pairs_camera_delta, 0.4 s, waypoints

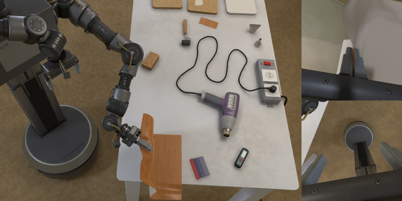R -337 -85 1254, -5 50 87, -73 57 -37, 110. L -6 214 1426, 82 57 4, -35 45 82, 2. Camera 1543, 5 -50 -87

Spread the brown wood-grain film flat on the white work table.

R: position x=+0 y=+0 z=+0 | L: position x=+64 y=-28 z=-52 rotation rx=-0.1 ry=+1.9 rz=-1.1 grip=-2
